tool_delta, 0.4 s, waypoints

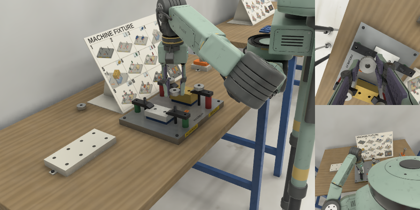R 28 438 965, 0 100 0, -98 0 18, 34. Base. Camera 581, -3 45 89, 100 6 0

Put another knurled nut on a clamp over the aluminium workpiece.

R502500507500500499497 B500500500
